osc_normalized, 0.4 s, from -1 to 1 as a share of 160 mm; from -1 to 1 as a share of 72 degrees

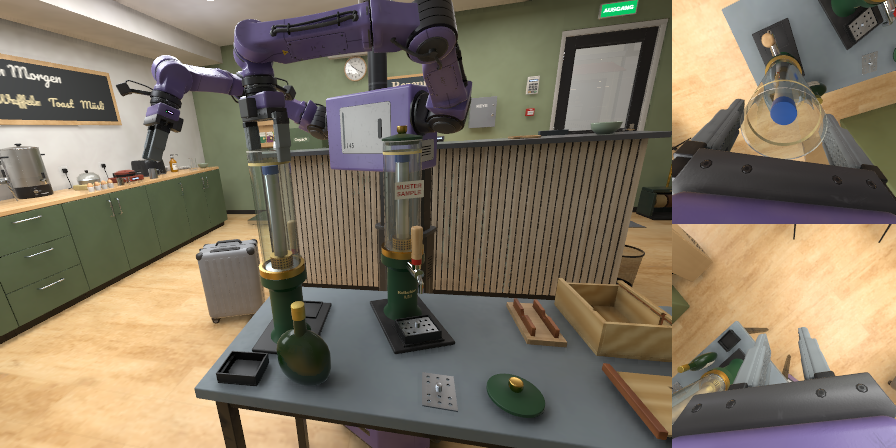R 674 -246 472, 42 1 -91, 0 -100 -1, 36. L 536 56 458, 0 0 -100, 0 100 0, 94. Base. Camera 924 621 498, -69 -67 -29, -68 73 -7

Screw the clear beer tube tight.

[0.000, 0.000, 0.000, 0.000, 0.000, 0.000, 0.22, 0.007, -0.002, -0.001, -0.003, -0.006, 0.579, -1.00, 0.000, 0.000, 0.000]
